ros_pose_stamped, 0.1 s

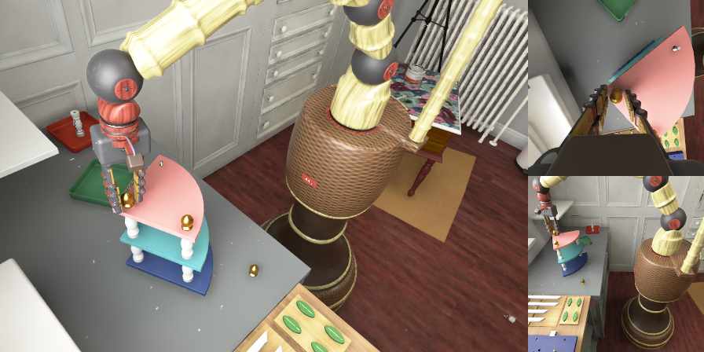R 764 -121 1031, 5 -2 -100, -97 23 -6, 34. Base. Camera 997 371 1628, -59 -41 -70, -67 73 14
pose: {position: {x: 0.7641, y: -0.1213, z: 1.0306}, orientation: {x: -0.619, y: 0.785, z: -0.025, w: 0.014}}
gripper: {position: 0.0342}
base: {forward: 0.0000, left: 0.0000, turn_left: 0.000}

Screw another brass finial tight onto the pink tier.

pose: {position: {x: 0.7640, y: -0.1216, z: 1.0309}, orientation: {x: -0.801, y: 0.598, z: -0.029, w: 0.009}}
base: {forward: 0.0001, left: 0.0000, turn_left: 0.000}
